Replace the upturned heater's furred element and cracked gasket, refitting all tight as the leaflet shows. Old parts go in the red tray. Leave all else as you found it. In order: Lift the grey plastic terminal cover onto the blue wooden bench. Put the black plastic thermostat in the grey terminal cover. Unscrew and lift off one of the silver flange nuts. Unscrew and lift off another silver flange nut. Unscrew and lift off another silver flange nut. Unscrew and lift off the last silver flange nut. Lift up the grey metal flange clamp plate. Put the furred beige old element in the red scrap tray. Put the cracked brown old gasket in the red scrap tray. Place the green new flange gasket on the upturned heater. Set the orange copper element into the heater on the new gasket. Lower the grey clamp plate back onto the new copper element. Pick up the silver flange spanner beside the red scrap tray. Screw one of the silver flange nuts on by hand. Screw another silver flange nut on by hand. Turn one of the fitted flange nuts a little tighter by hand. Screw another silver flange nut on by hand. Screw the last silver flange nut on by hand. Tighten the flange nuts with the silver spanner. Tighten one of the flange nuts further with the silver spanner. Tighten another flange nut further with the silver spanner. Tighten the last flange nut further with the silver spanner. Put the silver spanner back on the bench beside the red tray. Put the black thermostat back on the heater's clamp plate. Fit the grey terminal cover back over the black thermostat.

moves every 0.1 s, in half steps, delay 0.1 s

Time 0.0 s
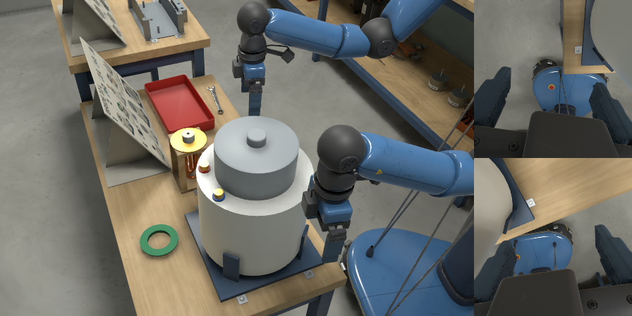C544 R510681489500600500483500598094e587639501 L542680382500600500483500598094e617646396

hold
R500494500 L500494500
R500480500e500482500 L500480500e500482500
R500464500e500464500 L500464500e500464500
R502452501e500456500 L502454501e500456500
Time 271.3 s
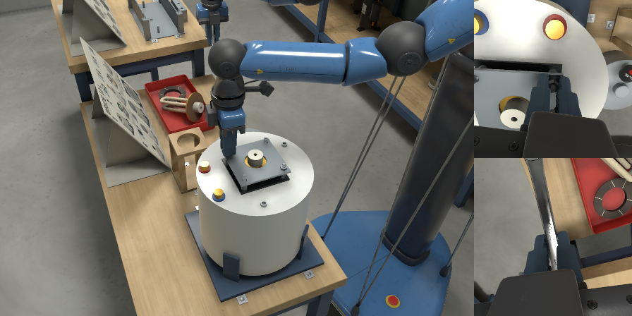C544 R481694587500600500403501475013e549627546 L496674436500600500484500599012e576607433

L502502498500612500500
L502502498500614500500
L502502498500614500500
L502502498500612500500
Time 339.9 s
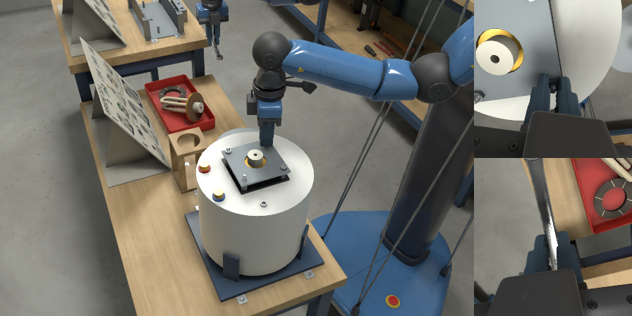C544 R481693587500600500403501475013e549627546 L518675445501600500507500600012e597625436

L498500500502602502500
L498500502500604500500
L498500502500596500500
L498500502502558500500
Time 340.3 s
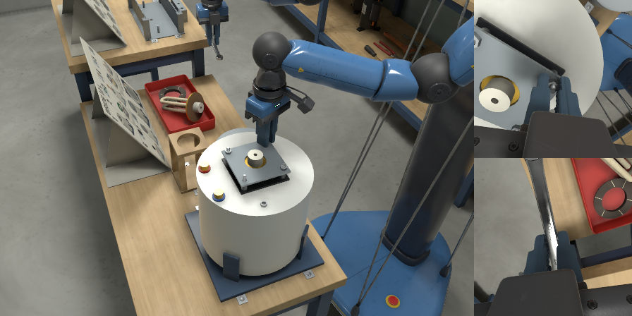C544 R481693587500600500403501475013e549627546 L518675445500600500575500566012e597625436

L498500502502520500500
hold
hold
L498500502500514500500
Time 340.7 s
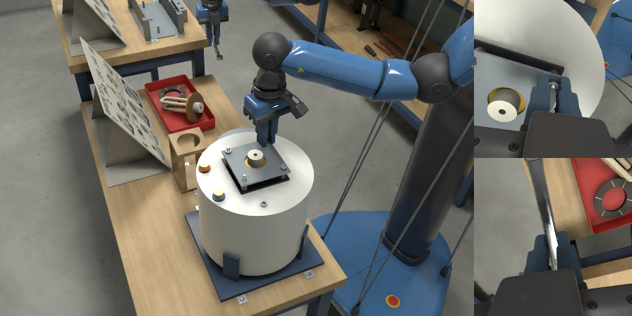C544 R481693587500600500403501475013e549627546 L518675445500600500586500552012e597625436

L498500502500530500500
L498500502502534500500
L498500502502534500500
L498500502500534502500
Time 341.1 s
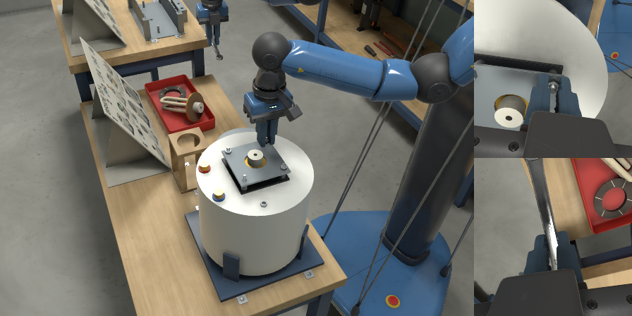C544 R481693587500600500403501475013e549627546 L518675445501600500595499532012e597625436

L498500502500534500500
L498500502502534500500
L498500502502534500500
L498500502500536500500
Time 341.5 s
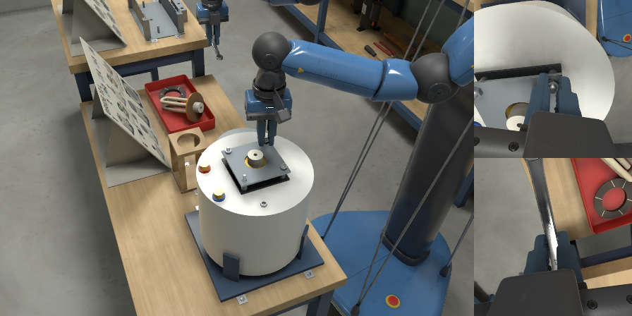C544 R481693587500600500403501475013e549627546 L518675445501600500600499506012e596625436

L498500502500536500500
L498500502500534500500
L498500502502536502500
L500500502502536500500
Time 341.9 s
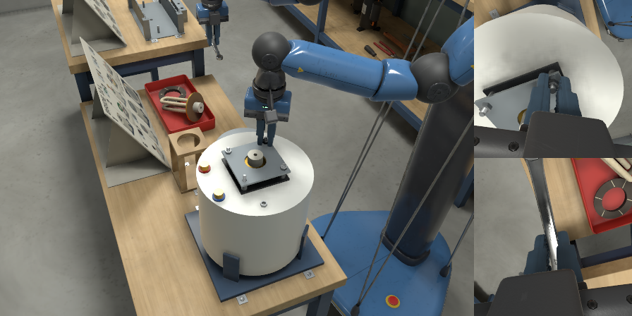C544 R481693587500600500403501475013e549627546 L518675445500600500598500479012e596624436

L500500502500536500500
L500500502500536500500
L500500502500536500500
L500500502500538500500
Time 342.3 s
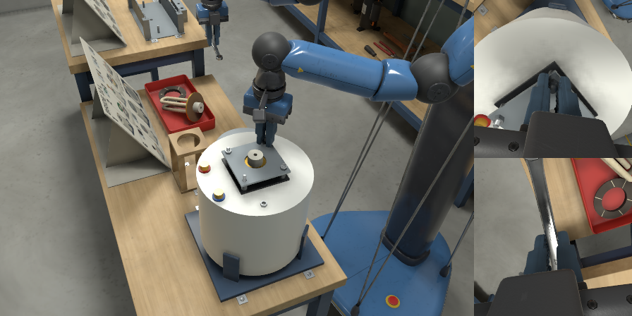C544 R481693587500600500403501475013e549627546 L518675445500600500589500455012e597625436

L500500502500536500500
L500500502500528500500
L500500500500498500500
hold
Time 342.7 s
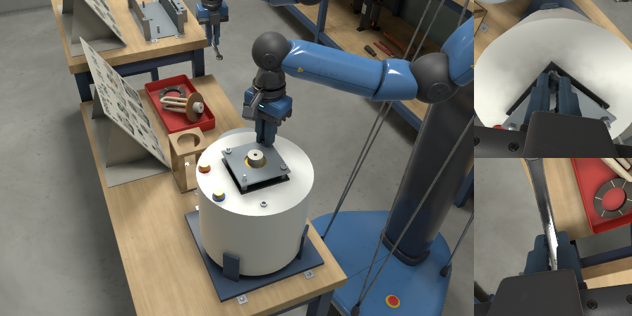C544 R481693587500600500403501475013e549627546 L518675445501600500579499438012e596625437

hold
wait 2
L500500500500500500510
L500500500500500500509
hold
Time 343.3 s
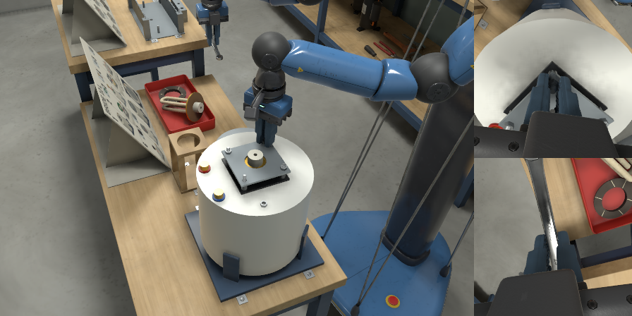C544 R481693587500600500403501475013e549627546 L518675445501600500581499442012e596624437

hold
hold
L502486496
L502468492500500500505
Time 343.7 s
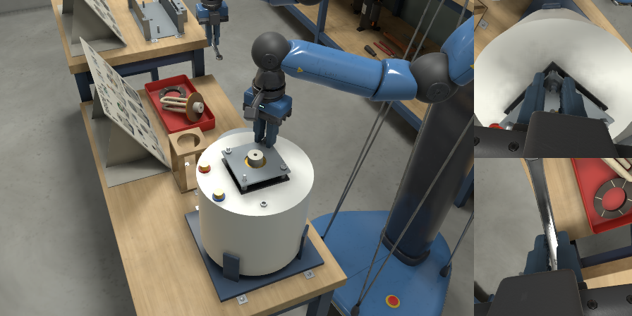C544 R481694587500600500403501475013e549627546 L518675445501600500581499442021e596624437

L500468486500474500500
L498478478500438500500
L497486476500412500500
L499490476500396500500
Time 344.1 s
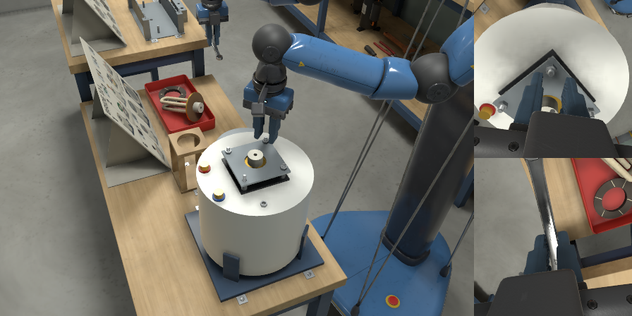C544 R481694587500600500403501475013e549627546 L517669442500600500592500462026e596624435

L499490476500390500500
L499488474498388500500
L499488470498388500500
L499490470500388500500
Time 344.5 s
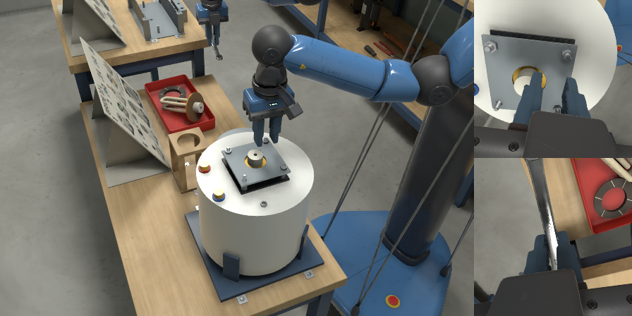C544 R481694587500600500403501475013e549627546 L517667436500600500591500542026e595624433

L499492470500388500500
L497494468500388500500
L497496468500388500500
L499498468500388500500
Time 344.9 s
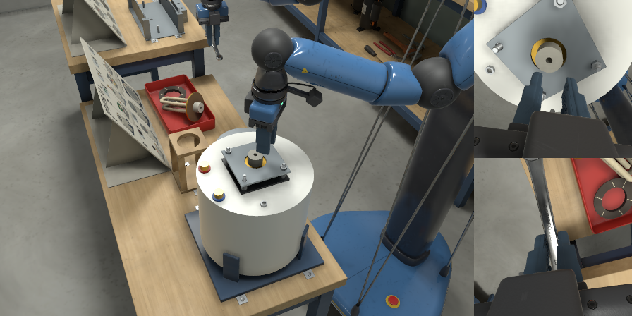C544 R481694587500600500403501475013e549627546 L517665429500600500527500596026e595623430

L499500470500388500500
L499502470500388500500
L499506470498390500500
L499508470498388500500
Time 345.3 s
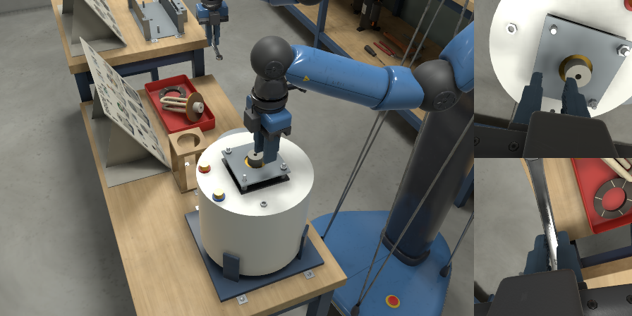C544 R481694587500600500403501475013e549627546 L516665422500600500443500583026e594623428

L499508470500388500500
L499510470500388502500
L499512472500388502500
L499514472500388500500
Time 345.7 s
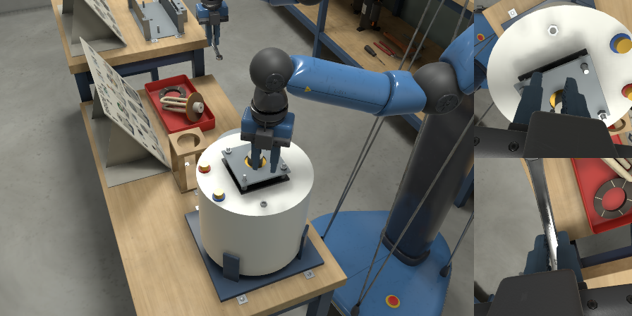C544 R481694587500600500403501475013e549627546 L516667416500600500401500511026e594623425

L497512474500388500500
L499512476500388500500
L500512478500388500500
L500510480500390500500
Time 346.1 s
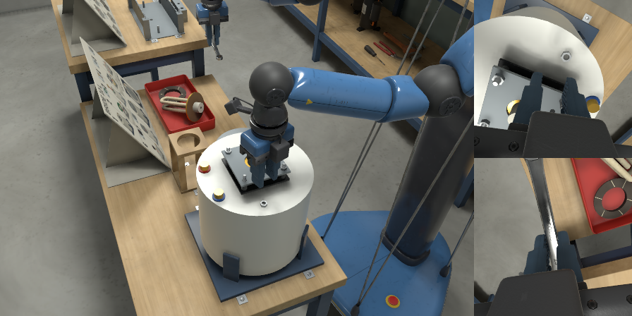C544 R481694587500600500403501475013e549627546 L516670410500600500428500431026e594622423

L500514478500414500500
L499520476498450500500
L500514484498478500500
L500504494
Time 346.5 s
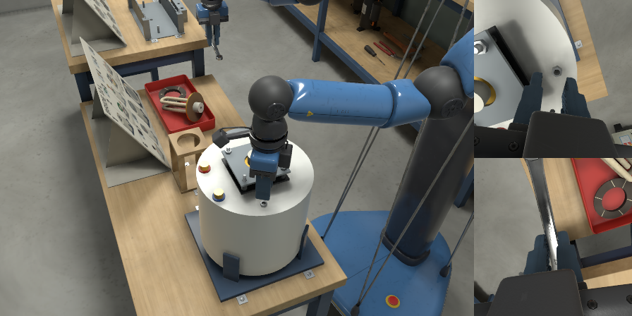C544 R481694587500600500403501475013e549627546 L515674405500600500483500402026e593622421

hold
hold
L502526500500500502497
L504550500500498502497
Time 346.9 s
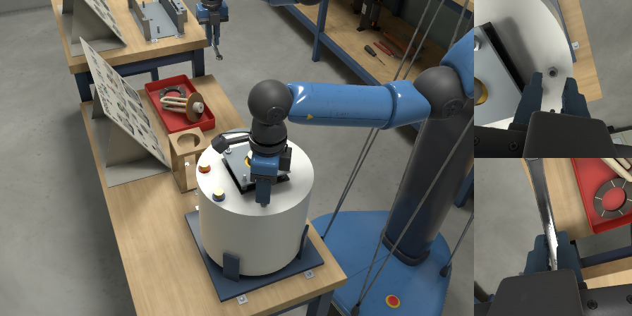C544 R481694587500600500403501475013e549627546 L515675404500600500485500401026e593622420

L504538500
L500514500500500500500
hold
hold
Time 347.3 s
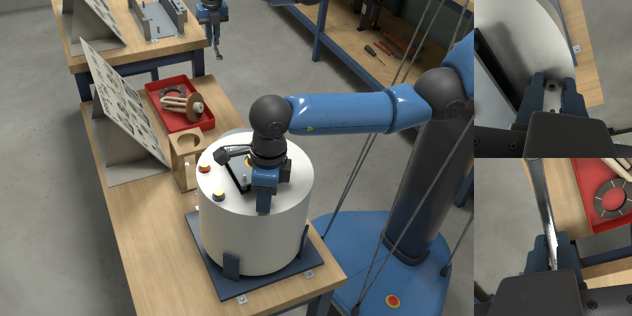C544 R481694587500600500403501475013e549627546 L516682404500600500486500401023e594622420

L500498500500500500477
hold
hold
L502500500
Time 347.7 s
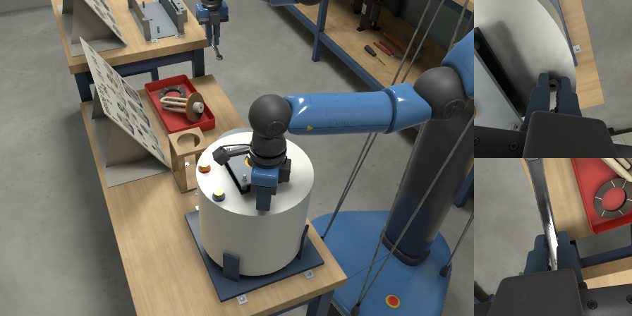C544 R481694587500600500403501475013e549627546 L515682404500600500486500401012e594622420

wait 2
L496476504
L490452510
L480444520
L473448531
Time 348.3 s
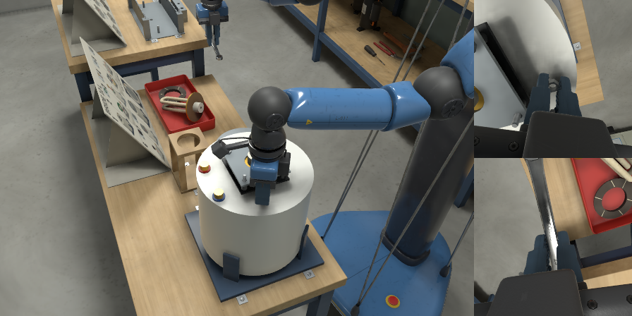C544 R481694587500600500403501475013e549627546 L515677405500600500486500401012e593622421

L467466539
L465488539
L473500529
L486506514
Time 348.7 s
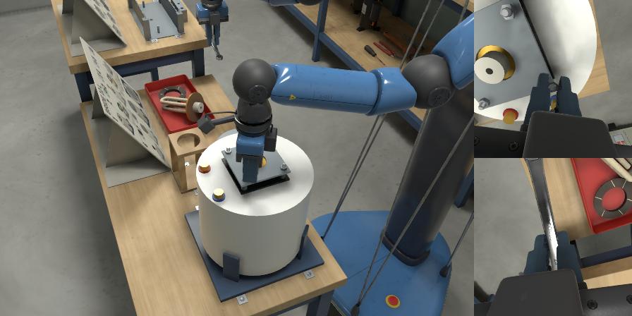C544 R481694587500600500403501475013e549627546 L508669413500600500486500401012e587617423

L496504504
hold
hold
hold
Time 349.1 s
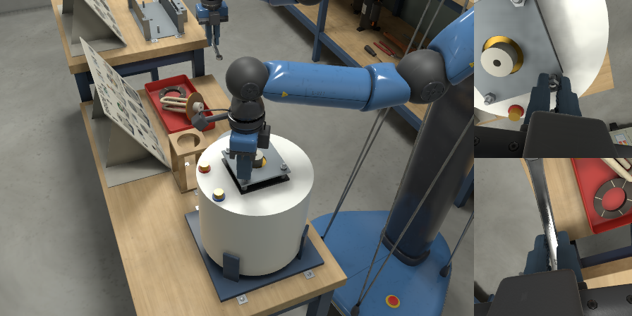C544 R481694587500600500403501475013e549627546 L506670415500600500486500401012e585616424

L500500502
L500504502
L500510500
L500510498
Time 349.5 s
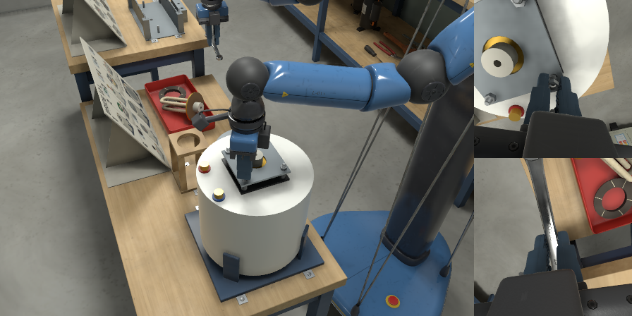C544 R481694587500600500403501475013e549627546 L506671415500600500486500401012e585616424

L502510500
L502510500
L500510500
L500508500
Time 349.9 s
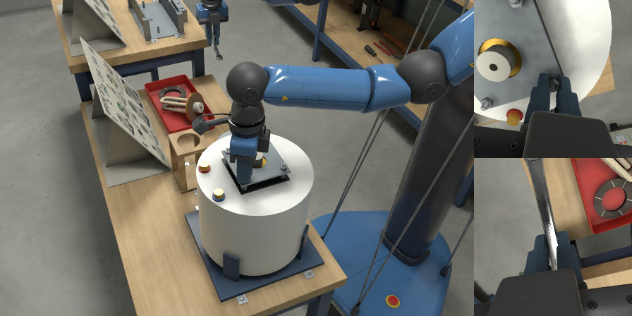C544 R481694587500600500403501475013e549627546 L506673415500600500486500401012e585616424

hold
L502506500
hold
L502506500500504500500
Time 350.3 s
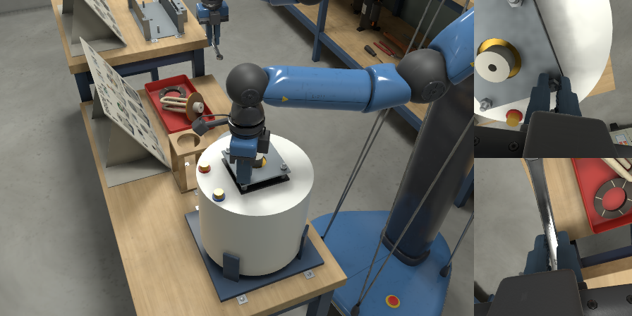C544 R481693587500600500403500475013e549627546 L505673415500600500486500401012e585616424

L502504500500538500500
L502502500500580500500
L502502500500604500500
L502502500500610500500
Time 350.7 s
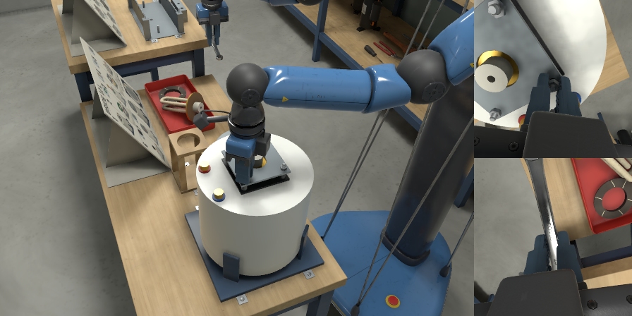C544 R481694587500600500403501475013e549627546 L505673415499600500457500410012e585616424

L502502500500608500500
L502502500500608500500
L502502500500608500500
L500502500498608500500
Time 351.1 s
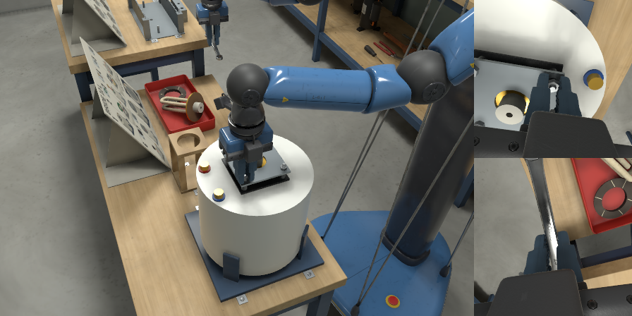C544 R481694587500600500403501475013e549627546 L505673415499600500404500471012e585616424

L500502500498608500500
L500502500500608500500
L500502500500608500500
L500502500500608500500
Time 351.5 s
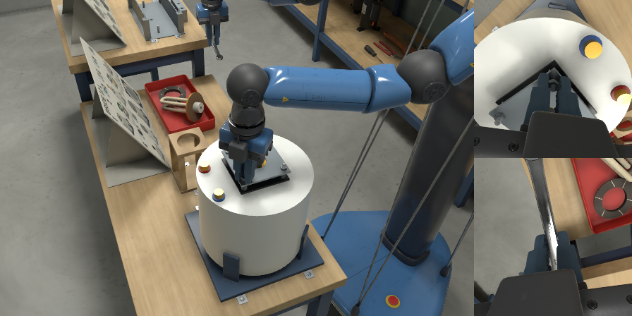C544 R481693587500600500403501475013e549627546 L506673415500600500414500552012e585616424

L500502500500608500500
L500502500500608500500
L500502500500608500500
L500502500500608500500
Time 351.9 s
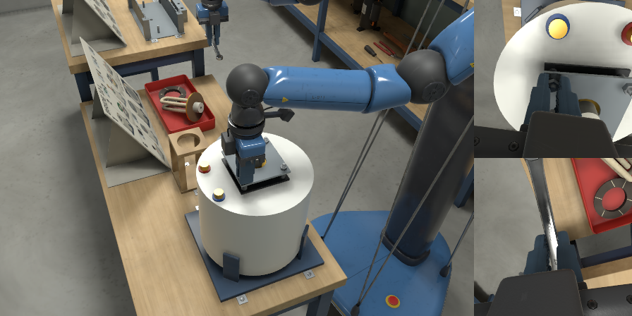C544 R481693587500600500403501475013e549627546 L506673415500600500481500598012e585616424

L500502500500608500500
L500502500500608500500
L500502500500606502500
L500502500500606502500
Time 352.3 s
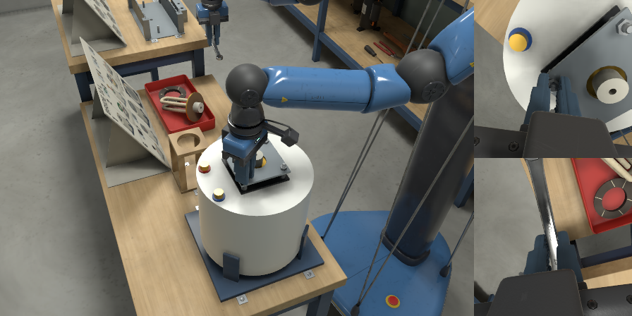C544 R481693587500600500403501475013e549627546 L506674415500600500560500580012e585615424

L500502500500608500500
L500502502500608500500
L500502502500608500500
L500502502500608500500
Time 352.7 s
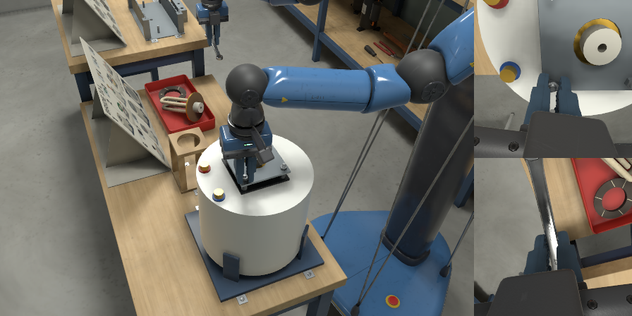C544 R481693587500600500403501475013e549627546 L505674415500600500600500510012e585616424

L500502500500608502500
L502502500500608502500
L502502500500608500500
L502502502500604500500
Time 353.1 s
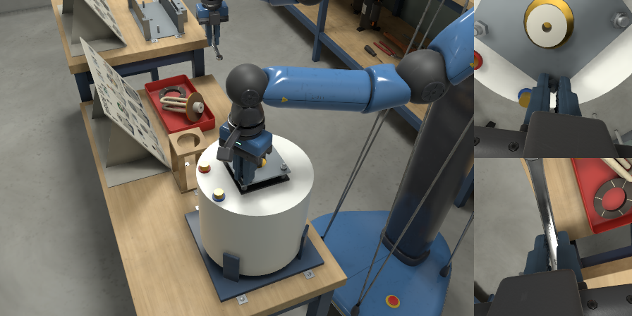C544 R481694587500600500403501475013e549627546 L505674415500600500574500433012e585616424

L502502502500570500500
L502502500500528500510
L502502500500506500509
hold
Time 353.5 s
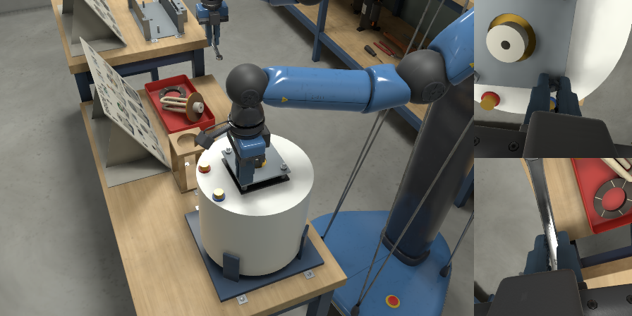C544 R481693587500600500403501475013e549627546 L505674415500600500530500405012e585616424

hold
L500498500500494500500
L500498500500460500500
L500498500500416500500
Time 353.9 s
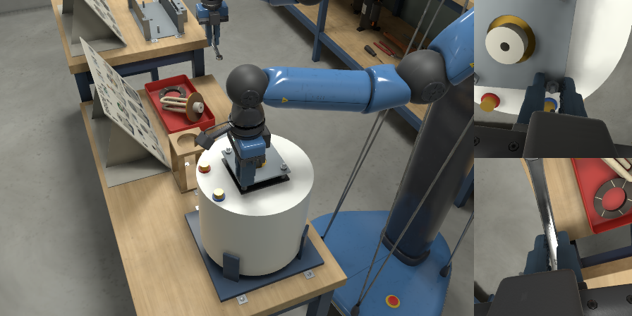C544 R481694587500600500403501475013e549627546 L506674415500600500531500405021e585616424

L500498500500392500500
L500500500500388500500
L500500500500388500500
L500500500500386500500
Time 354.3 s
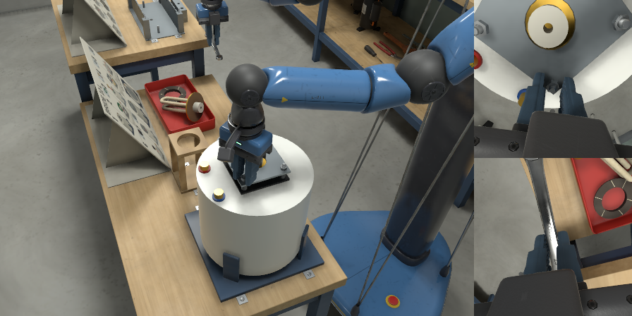C544 R481694587500600500403501475013e549627546 L506674415500600500587500451021e585616424

L500498500500386500500
L502498500500388500500
L502500500500388500500
L502500500500388500500
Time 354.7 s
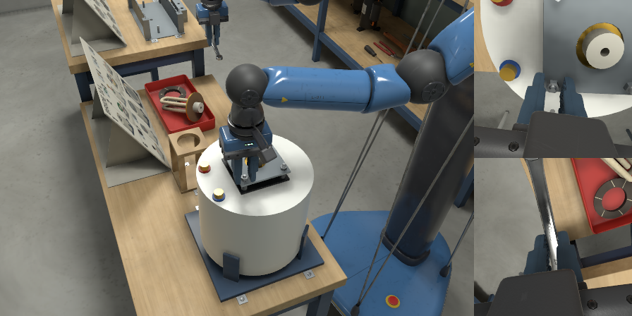C544 R481694587500600500403501475013e549627546 L505674415500600500593500536021e585616424

L500500500500386500500
L500500500500388500500
L500498500500388500500
L500498500500386500500
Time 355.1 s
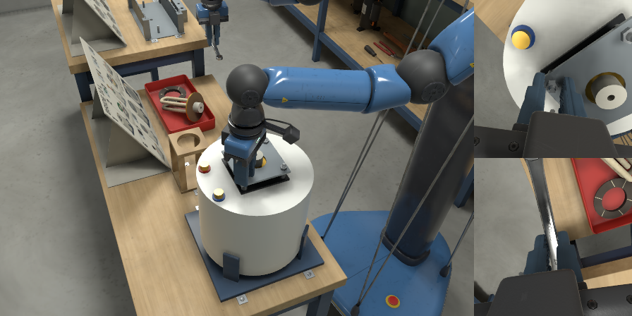C544 R481694587500600500403501475013e549627546 L505674415500600500533500594021e585616424

L500500500500388500500
L502500500500388500500
L502500500500388500500
L500500500500388500500
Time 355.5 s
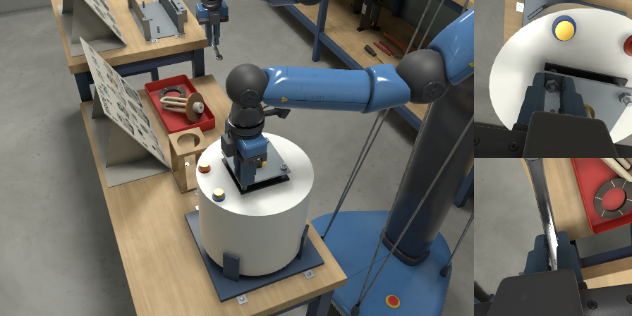C544 R481694587500600500403501475013e549627546 L505674415500600500449500586021e585616424

L500498500500388500500
L500498500500386500500
L500500500500386502500
L502500498500388502500
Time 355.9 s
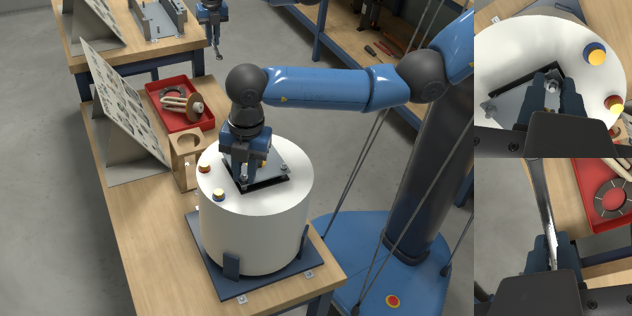C544 R481694587500600500403501475013e549627546 L505674415500600500401501516021e585615424

L502500498500388500500
L500498500500390500479
L500498500500426500500
L502500500500472500500
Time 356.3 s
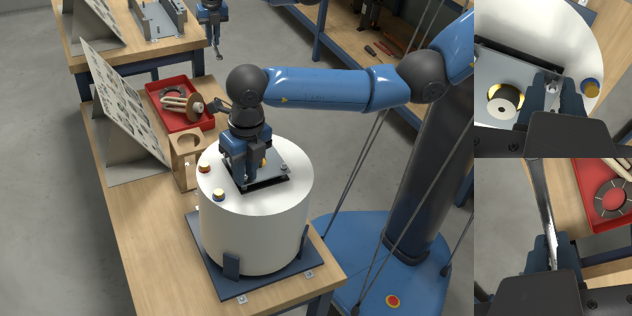C544 R481694587500600500403501475013e549627546 L505674415500600500424500435021e585616424

L500500500500494500500
hold
hold
hold
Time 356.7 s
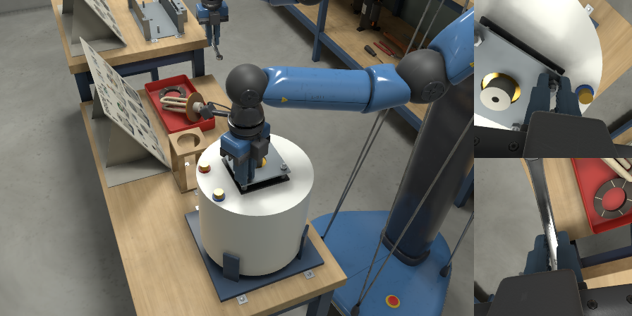C544 R481693587500600500403501475013e549627546 L506674415500600500433500426012e585616424

hold
L500500500500548500500
L500500500500596500500
L500500500500612500500
L500500500500612500500
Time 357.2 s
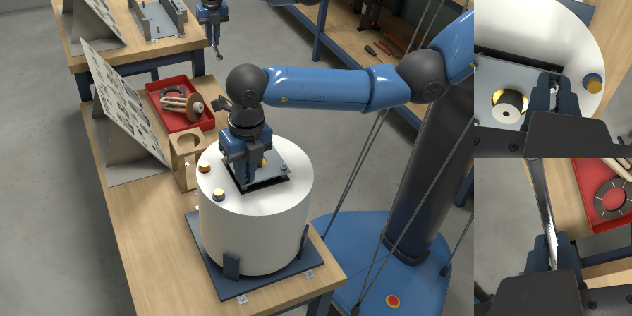C544 R481694587500600500403501475013e549627546 L506674415500600500406500465012e585616424

L500500500500612500500
L500500500500614500500
L500500500500614500500
L500500500500614500500
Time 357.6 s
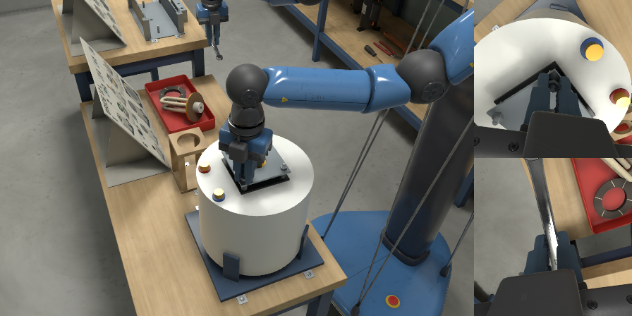C544 R481694587500600500403501475013e549627546 L505674415500600500413500549012e585616424

L502500500500612500500
L502500500500612500500
L502500500500614500500
L502500500500614500500
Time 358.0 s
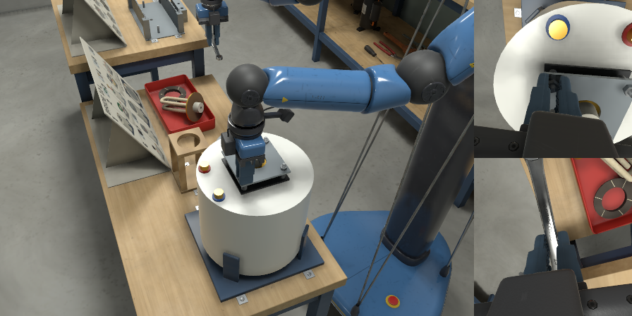C544 R481694587501600500403501475013e549627546 L505674415500600500482500598012e585616424

L502500500500612500500
L502500500500612500500
L502500500500612500500
L500500500500614500500
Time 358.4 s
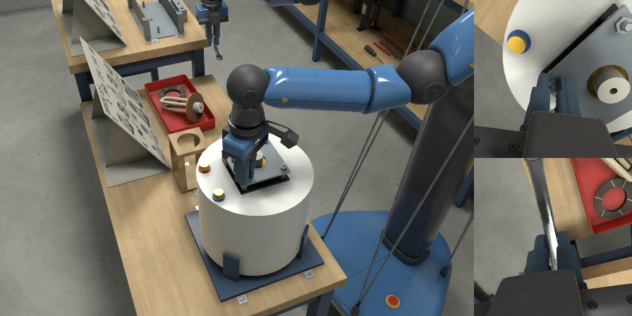C544 R481694587500600500403501475013e549627546 L505674415499600500564500577012e585616424

L500500500500614500500
L500500500500612500500
L502500500500612500500
L500500500500612500500
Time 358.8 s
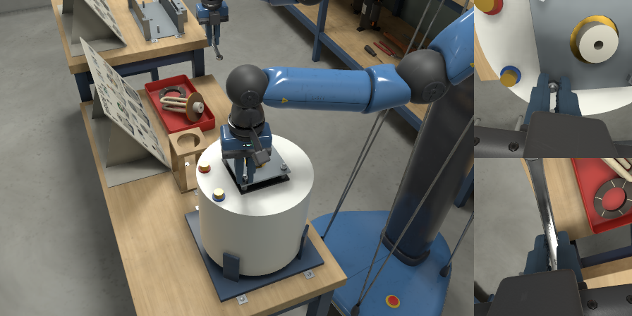C544 R481694587500600500403501475013e549627546 L505674415500600500600500501012e585616424

L500500500500612500500
L500500500500614502500
L500500500500614500500
L500500500500606500500
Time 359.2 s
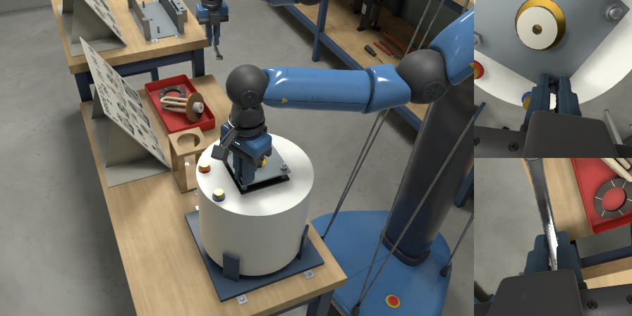C544 R481694587500600500403501475013e549627546 L506674415500600500565500424012e585616424

L500500500500564502500
L500500500500520500510
L500500500500502500509
hold
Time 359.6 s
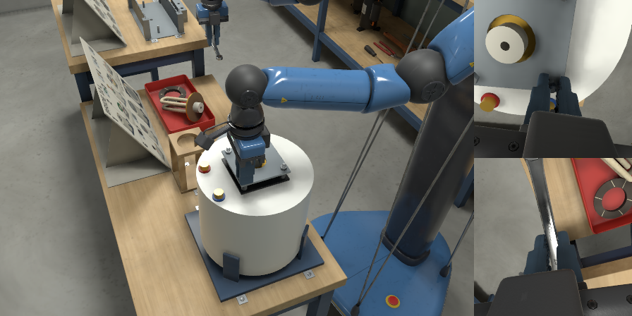C544 R481694587500600500403501475013e549627546 L506674415501600500530500405013e585615424

hold
L500500500500492500500
L502500500500452500500
L502498500500408500500
